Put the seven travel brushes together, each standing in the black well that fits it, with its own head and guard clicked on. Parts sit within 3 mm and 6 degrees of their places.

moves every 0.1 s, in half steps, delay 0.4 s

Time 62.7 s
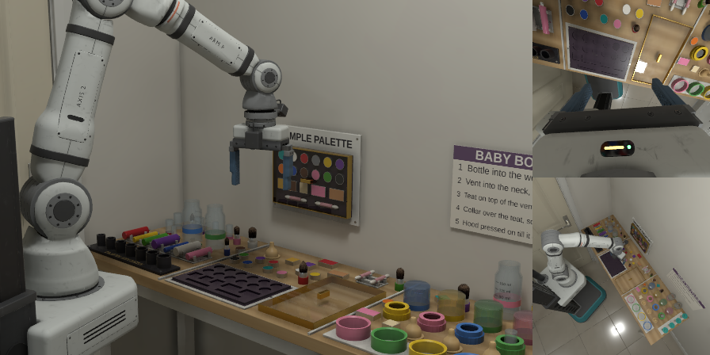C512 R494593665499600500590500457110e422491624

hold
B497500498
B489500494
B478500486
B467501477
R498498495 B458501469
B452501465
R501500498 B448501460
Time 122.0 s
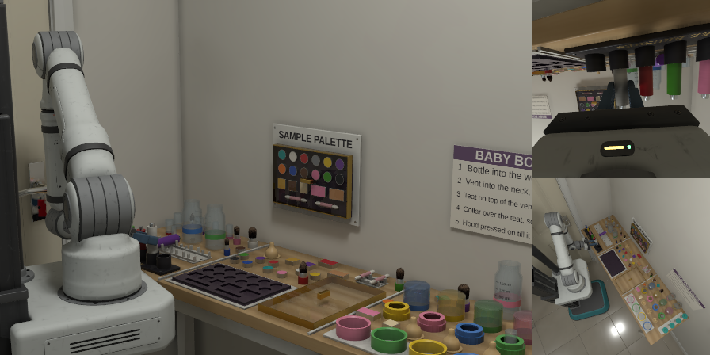C512 R429638713576534555442500581023e386524676

hold
R500500500500500500500
hold
hold
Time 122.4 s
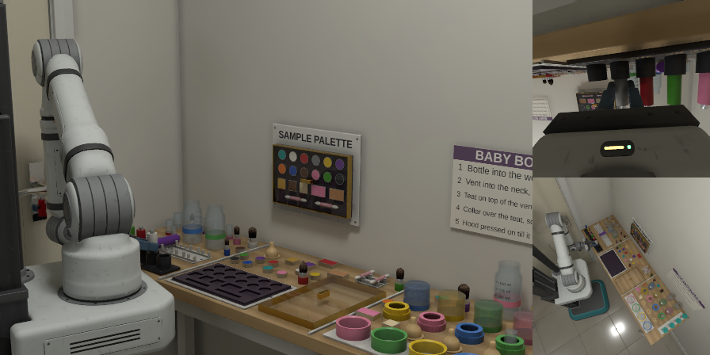C512 R429640712577534555442500581023e386527678

hold
R500500500500500500510
R500500500500500500509
hold
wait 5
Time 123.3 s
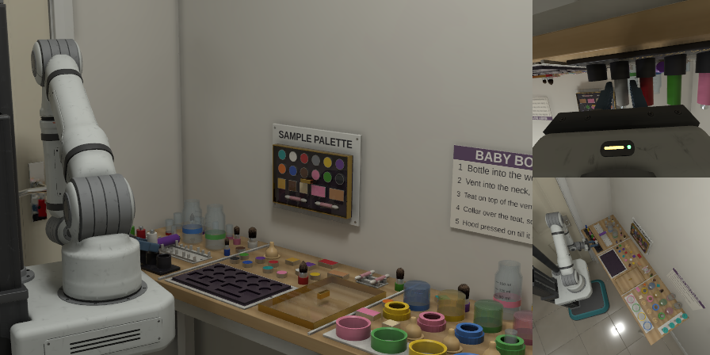C512 R429640712577534555442500581032e385527678

R500482500
R500462500
R501446498499500502500
R502446501498498504500
R502456513490498510500
R504474522482498520500
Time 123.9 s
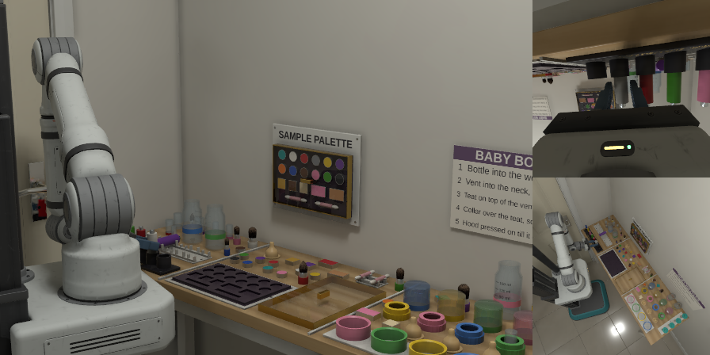C512 R429638713577534555442500581032e386526677

R505492537471498532500
R505506546464496542500
R506514553458494548500
R507518551458494548505
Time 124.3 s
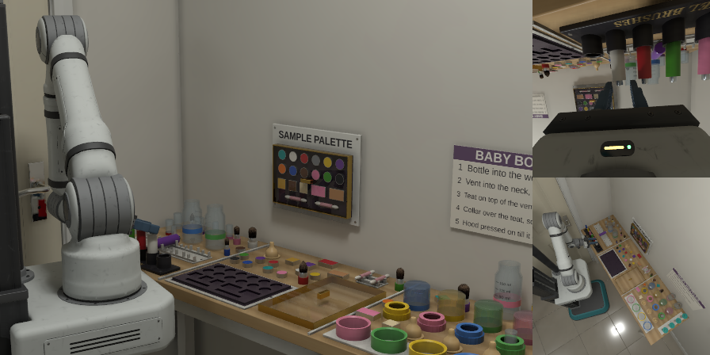C512 R430628714574540554441501581032e391515668

R504516548463494544500
R502514542470494539500
R503512538472494535500
R504512536470494534500
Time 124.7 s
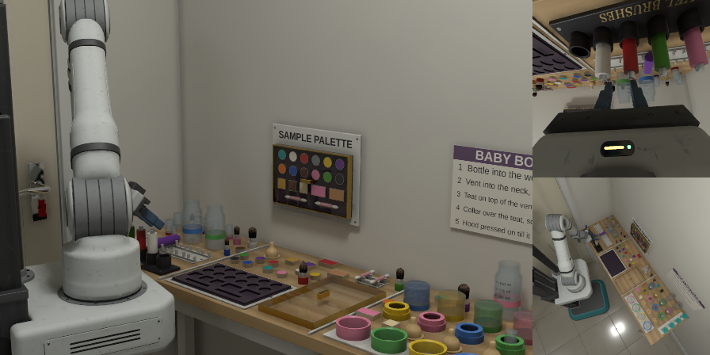C512 R431630723556572540438504579032e405504660

R504512536470494534500
R502514535470494534500
R502518539467494541500
R502520547462494546500
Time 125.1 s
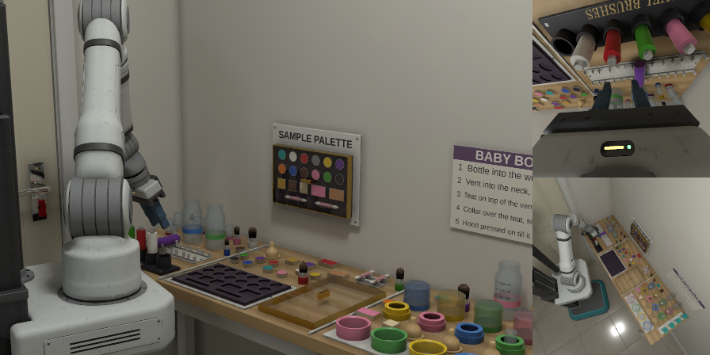C512 R432633732533591524435504576037e415504661

R502522544465494545500
R500524534470494539500
R500522518479496527500
R500522509486498518500
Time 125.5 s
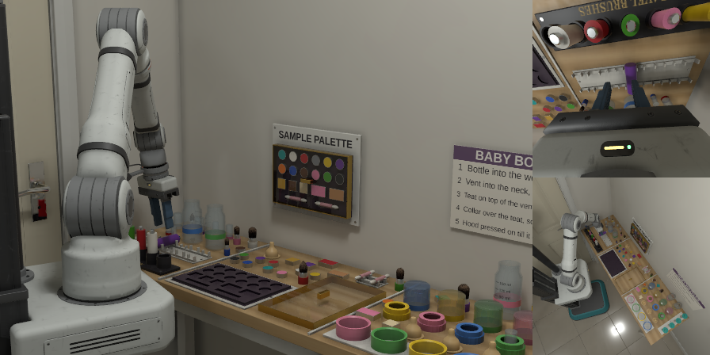C512 R432636741503600499431503572037e425514674

hold
R498504499
hold
hold
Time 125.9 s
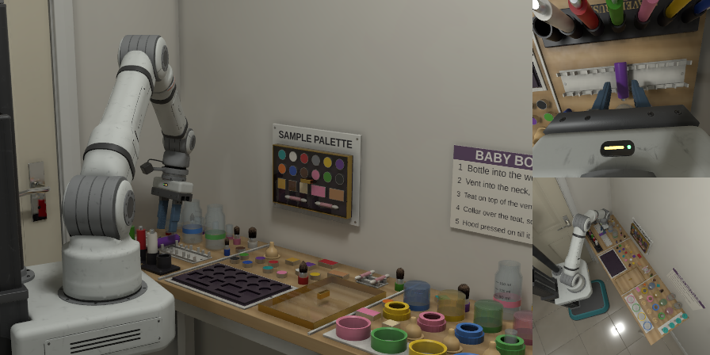C512 R433640746484597482429501570037e431525683

hold
R500516500
R500530500498498499500
R500536500
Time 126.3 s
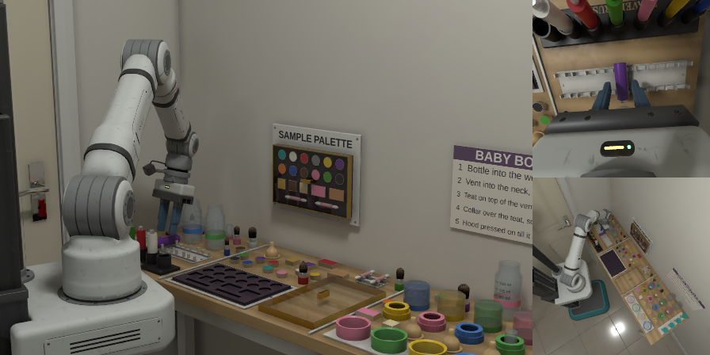C512 R432641746482596481429500570037e432527685

R500528500
R499516497
R500506500
hold
R500500500500500500479
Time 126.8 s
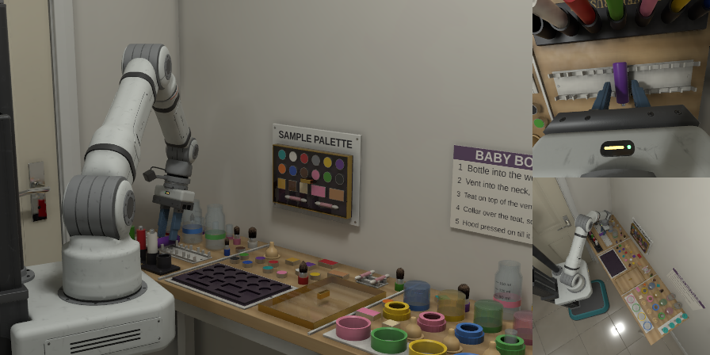C512 R432647746482596480428501569037e432531687

hold
hold
hold
hold
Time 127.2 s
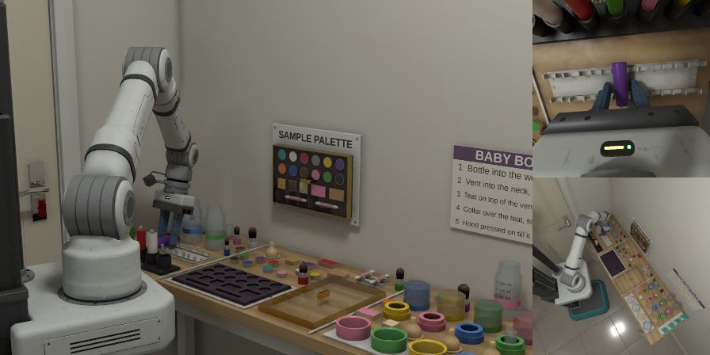C512 R432648746482596480428501569037e432531688

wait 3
R500480500
R500462500
R503456499504500497500
R506464497506502494500
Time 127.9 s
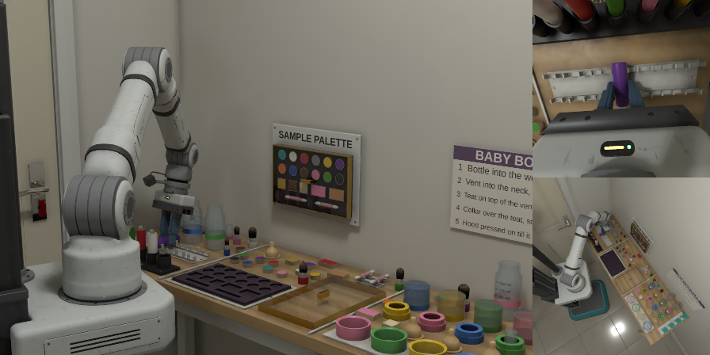C512 R432649746482596480428501569025e432531688

R516468495513502484500
R526470489523504474500
R535468480532504461500
R536466471539506453500
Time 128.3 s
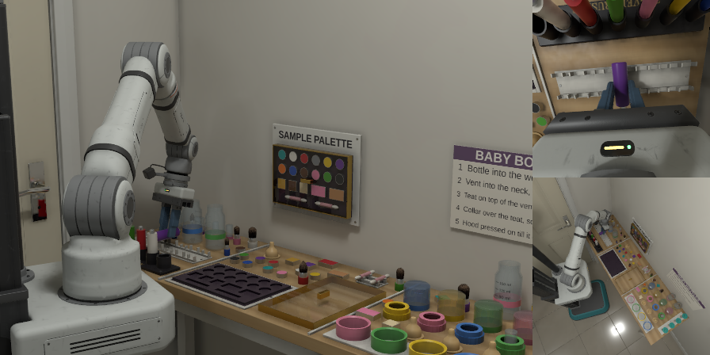C512 R433643746483597481428501569025e432528685

R525470466538504454500
R514476462532504461500
R506482458528504465500
R503486456527504467500
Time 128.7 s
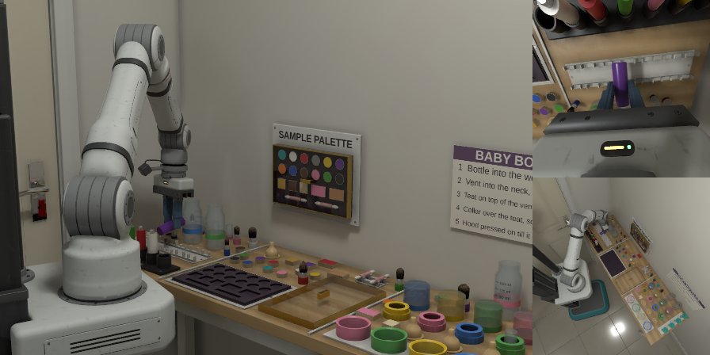C512 R438637744499600496430503571025e429517676

R499486454529504468500
R498488453528504469500
R496490448530504466500
R495490441531504462500
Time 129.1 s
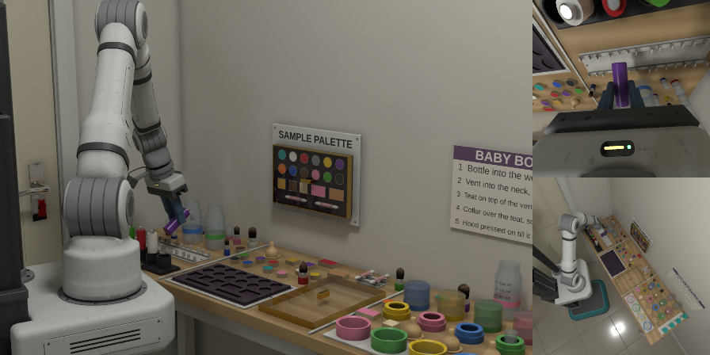C512 R442631735531593521434505575025e421505662

R489490435536504458500
R487492427540506455500
R486498429541506454500
R487506439536506458500
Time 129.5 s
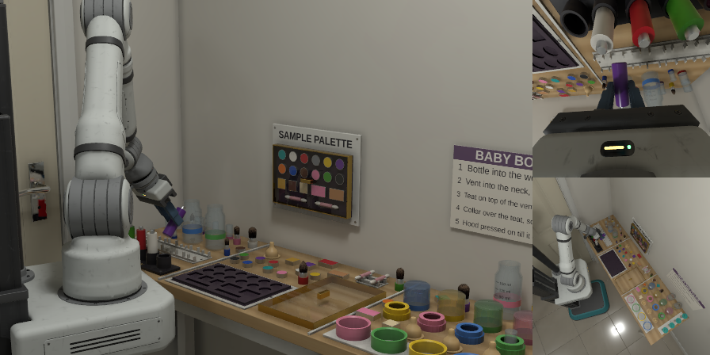C512 R441629724552577538436505577025e414502658

R490514456530504466500
R494520474521504477500
R498520487512502486500
R499512497506502494500
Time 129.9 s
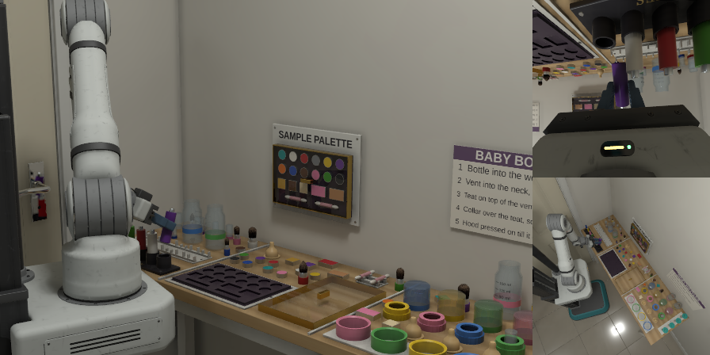C512 R439628712570550551440503580025e403507663

hold
hold
hold
hold
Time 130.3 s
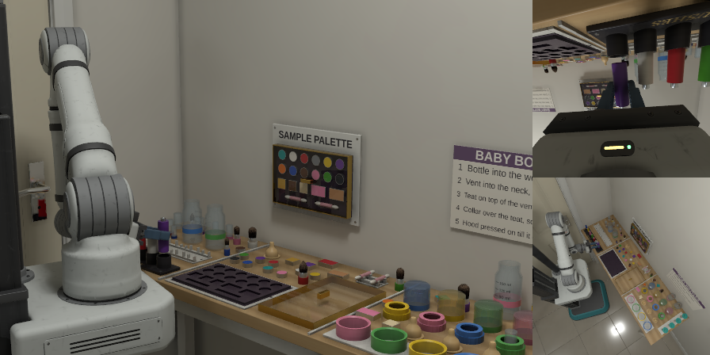C512 R437631705578527556441501581025e390522675

R501512498
R501526498
R501534498
R501534498
R500526500
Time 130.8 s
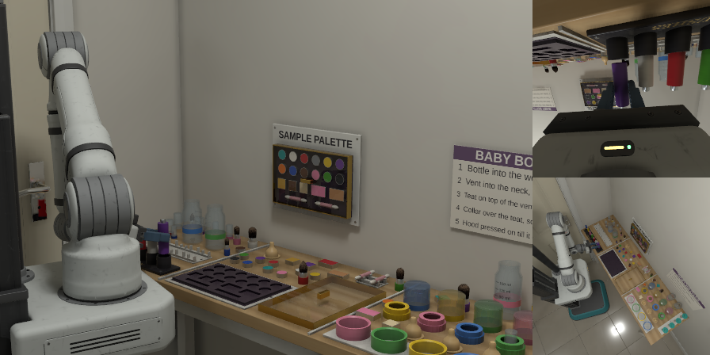C512 R437632705579527556442500581025e389524677

R500520500
hold
hold
hold
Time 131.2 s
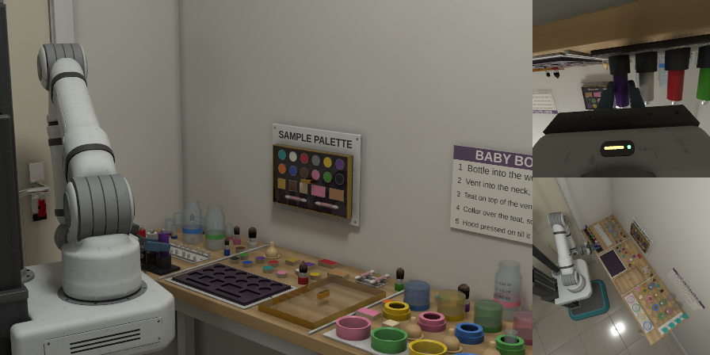C512 R437638705578526556442500581025e388529681

R500502500500500500510
R500502500500500500508
hold
hold
hold
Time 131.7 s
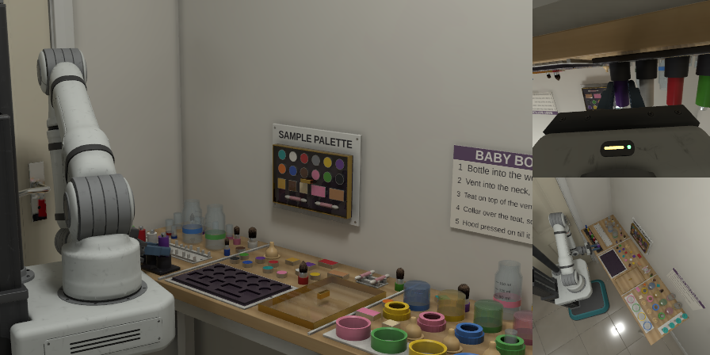C512 R437640705579526556442500581025e387532682

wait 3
R501480498
R501458498
R500442500
R502440501
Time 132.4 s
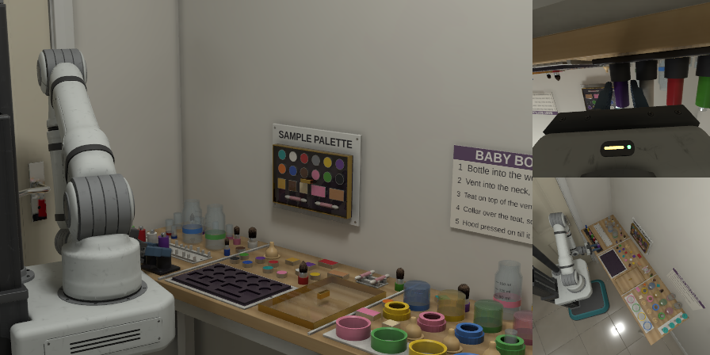C512 R437640705579526556442500581033e387532682

R504452505504504502500
R509468509506512506500
R515480519512522511500
R522482530519534515497
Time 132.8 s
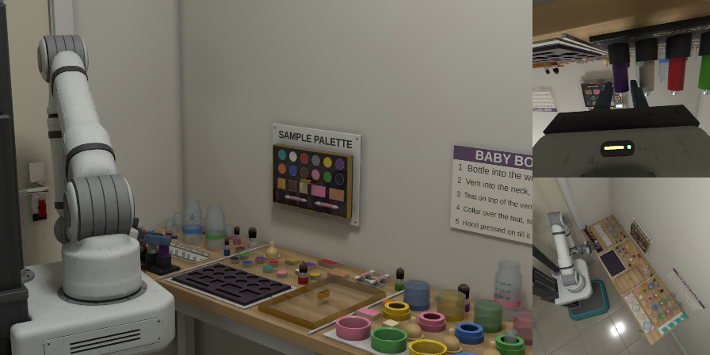C512 R437630705578526556442500581033e390522675

R531484539525544520500
R536486544530550525500
R536486544532552526500
R536486544532552526500
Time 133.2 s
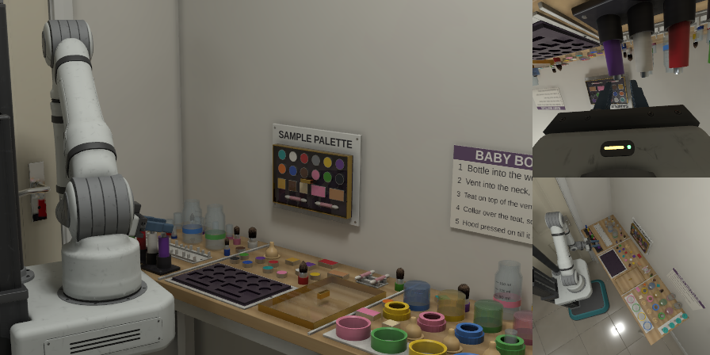C512 R440625708583528549451492587033e393517671

R535488546530550525500
R536488547530550525500
R537488545531552528500
R537488545531552528500
